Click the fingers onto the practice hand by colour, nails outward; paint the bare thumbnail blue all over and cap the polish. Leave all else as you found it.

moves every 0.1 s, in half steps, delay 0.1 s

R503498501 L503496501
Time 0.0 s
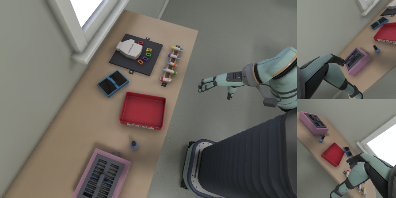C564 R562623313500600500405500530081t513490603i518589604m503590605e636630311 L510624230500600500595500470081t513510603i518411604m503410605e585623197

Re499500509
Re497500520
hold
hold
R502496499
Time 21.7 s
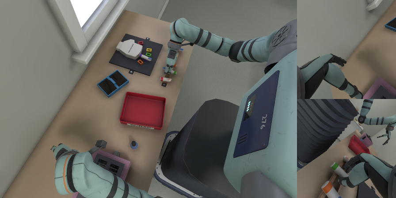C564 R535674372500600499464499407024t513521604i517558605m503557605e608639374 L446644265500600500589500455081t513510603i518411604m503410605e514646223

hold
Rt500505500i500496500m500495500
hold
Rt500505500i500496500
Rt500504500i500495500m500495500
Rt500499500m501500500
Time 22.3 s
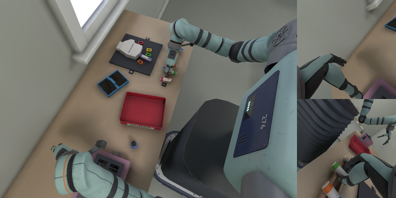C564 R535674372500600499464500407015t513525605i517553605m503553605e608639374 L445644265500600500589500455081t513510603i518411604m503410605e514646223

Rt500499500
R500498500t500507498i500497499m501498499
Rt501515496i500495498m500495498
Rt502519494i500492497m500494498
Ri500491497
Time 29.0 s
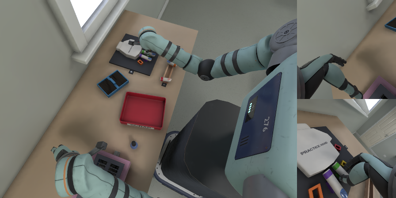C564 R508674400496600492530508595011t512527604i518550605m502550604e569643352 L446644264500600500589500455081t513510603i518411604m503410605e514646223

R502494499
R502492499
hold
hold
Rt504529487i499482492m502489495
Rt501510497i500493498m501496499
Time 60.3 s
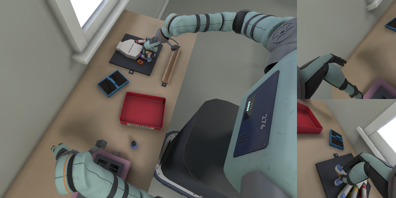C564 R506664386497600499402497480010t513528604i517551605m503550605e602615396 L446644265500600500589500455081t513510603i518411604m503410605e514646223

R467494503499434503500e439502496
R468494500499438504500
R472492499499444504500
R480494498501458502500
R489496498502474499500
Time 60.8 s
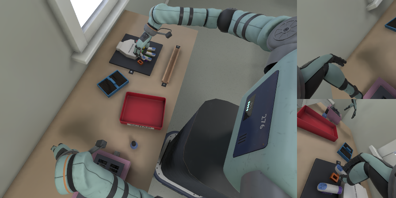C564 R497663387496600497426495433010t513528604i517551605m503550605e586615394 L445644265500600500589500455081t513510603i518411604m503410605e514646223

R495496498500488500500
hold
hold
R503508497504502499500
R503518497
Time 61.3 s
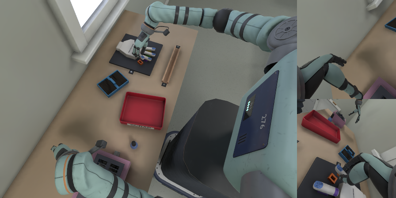C564 R497664387497600497430496429010t513528604i517551605m503550605e584615393 L446644265500600500589500455081t513510603i518411604m503410605e514646223

R501524497504500499500
R501528497504500499500
R502526499
R502520499
R501512497
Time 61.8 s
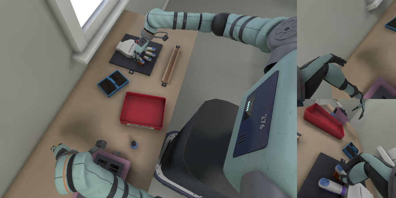C564 R497672387498600499430498429010t513528604i517551605m503550605e583618391 L445644265500600500589500455081t513510603i518411604m503410605e514646223

R501508497
R502504499
hold
hold
hold
R502504499t502525489i500484493m501492496
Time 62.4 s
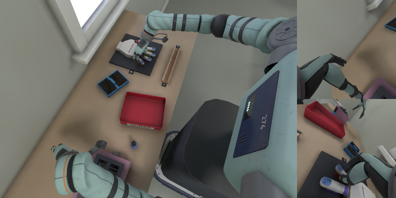C564 R497673387497600499430498429010t513528604i517551605m503550605e582619390 L446644264500600500589500455081t513510603i518411604m503410605e514646223

R504506499t504535480i499476488m501488494
R504512499t505536480
R504520499t505536479i498476487m501486493
R502526499
R502532499t506536479
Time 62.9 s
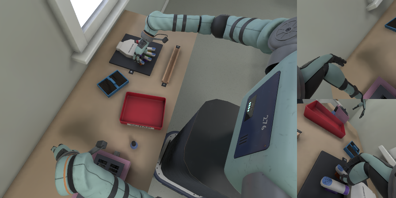C564 R496674387497600499430497429009t512528604i517550605m503550605e582619390 L446644264500600500589500455081t513510603i518411604m503410605e514646223

hold
hold
R502516499
R504504499
R504496501
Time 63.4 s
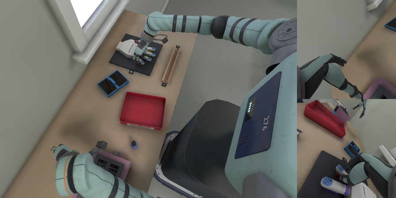C564 R496674387497600499430498429009t511528604i517550604m503550604e582619390 L446644264500600500589500455081t513510603i518411604m503410605e514646223

R504490499
R504492499
hold
hold
hold
R503496497
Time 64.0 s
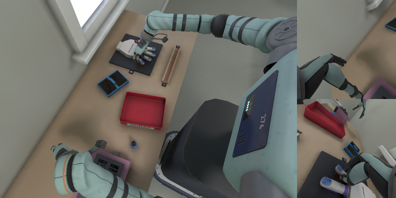C564 R497673387497600499430498429009t512529604i516550605m504550605e583619391 L445644265500600500589500455081t513510603i518411604m503410605e514646223

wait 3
Rt505531484i500479490m501488494
Rt502514495i500491497m500495498
Rt500499500i501500500m500501500
Rt500499500i501501500
R502496499t500499500i500501500m500501500
Rt500499500i499502500m500502500
Rt500496500i500504500m500504500
Rt501494500i500506500m500506500
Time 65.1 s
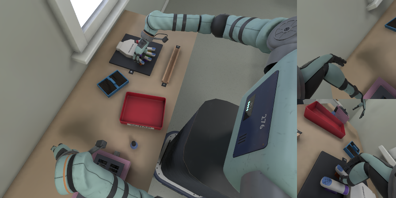C564 R497673387497600499430498429016t511526604i517554605m503554605e583619391 L446644265500600500589500455081t513510603i518411604m503410605e514646223

Rt501495500m500504500
Rt501498500i501502500
Ri501499500
R501496497
R501494497i500499500
hold
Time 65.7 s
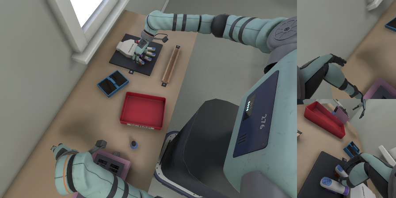C564 R497673387498600499430498429023t512522604i518557605m503557606e583619391 L445644265500600500589500455081t513510603i518411604m503410605e514646223

hold
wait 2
R502492499
R502486499
R501474497
R501462496
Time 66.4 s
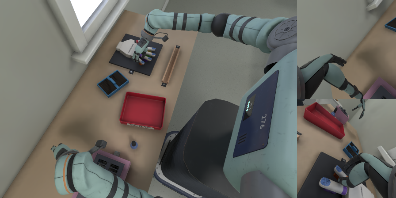C564 R497670387497600499430498429023t512522604i518557605m503557606e583617392 L445644265500600500589500455081t513510603i518411604m503410605e514646223

R500456489
R502456482
R502466482
R501476485
R501486491
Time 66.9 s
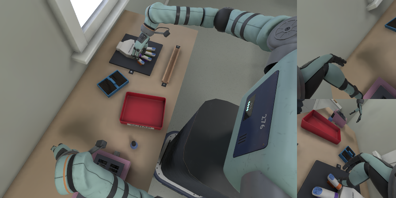C564 R497660383497600499430498429023t512522604i518557605m503557606e584614394 L446644265500600500589500455081t513510603i518411604m503410605e514646223

hold
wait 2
Rt500498501i500503501m500501500
Rt500489502i501513502m501508501
Rt500478501i502524501m501519502
Rt501472499i502526499m502527501
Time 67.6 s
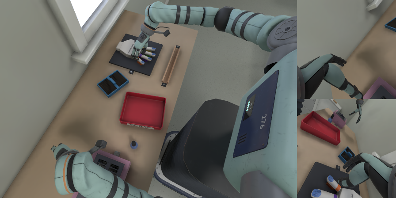C564 R497660383497600499430498429042t512513606i519569607m504565607e584614394 L445644265500600500589500455081t513510603i518411604m503410605e514646223

Rt501477497m502525498
Ri501511497
Rm501507498
hold
hold
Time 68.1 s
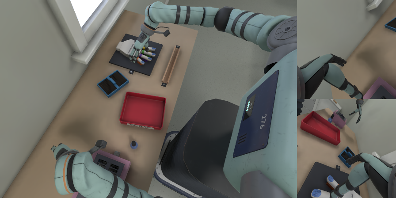C564 R497660383497600499430498429081t513490603i520587605m506589605e584614394 L445644265500600500589500455081t513510603i518411604m503410605e514646223

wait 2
R501490491t500510501i500496500m500494500
R502482480t500516501i500490500m500489500
R500472464t500516501i500490500m500488500
R500466445500502500500t500513500m500488500
R500468426499506498500t500514500i500493499m500488500
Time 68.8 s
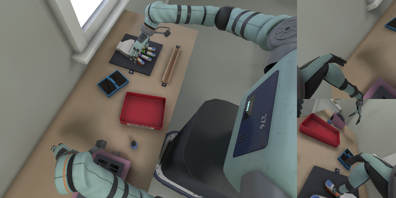C564 R496657379497600499430498429063t513503604i520577606m506580605e585613395 L445644265500600500589500455081t513510603i518411604m503410605e514646223

R498474410499508498500t500513500i500489500m500488500
R498484397500510500500t500506500i500489500m500488500
R498490391500512500500t500504500i500489500m500493500
R496490387499514498500t500502500i500495500m500495500
R496492387499514498500t500499500i500499500m499500500e458524472
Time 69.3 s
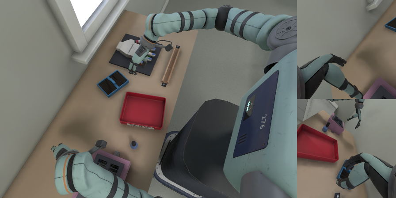C564 R496652351499600500423499436034t513517604i520563606m506563605e579614393 L446644264500600500589500455081t513510603i518411604m503410605e514646223

R499492388498514501500t500509498i500496499m500495499e456530465
R499492388498514501500t500501500i500498500m500498500e450528460
R499492388499512498500t500506499i500495499m500497499e443526452
R499492388499512498500t501514496i499491498m500493498
R499492388500514500500t500498500i501500500m500500501
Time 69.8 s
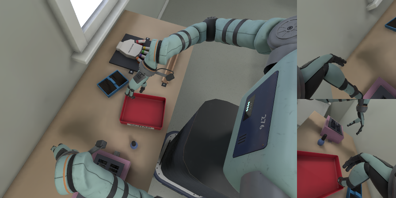C564 R495650320500600500415500447025t513522604i520559605m505559604e564621380 L445644264500600500589500455081t513510603i518411604m503410605e514646223

R497492389500514500500i500503501
R498494392500512500500t499491502
R498498399498512501500m500502500
R499506413498508501500t500498501
R500514428500504500500
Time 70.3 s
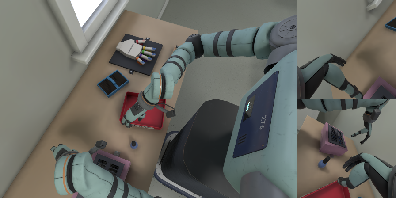C564 R493650290500600500410500457028t513520604i520560605m505560605e550625360 L445644264500600500589500455081t513510603i518411604m503410605e514646223

R502518444
R503520459498502501500
R502514474
R504508486
R502502495
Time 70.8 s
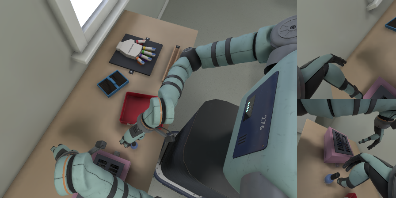C564 R493655278501600500409501459029t513519605i520560605m505560605e548628351 L445644264500600500589500455081t513510603i518411604m503410605e514646223

hold
R503498501
hold
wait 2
R501504502
R499514503
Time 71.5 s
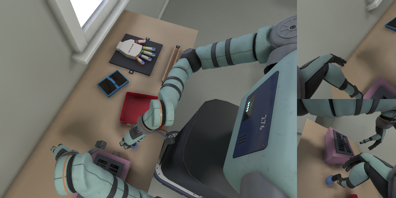C564 R493656277500600500409500459029t513519605i520560605m505560605e548628351 L445644264500600500589500455081t513510603i518411604m503410605e514646223

R499522503
R499526504501498502500
R501528502
R503526501
R503518501
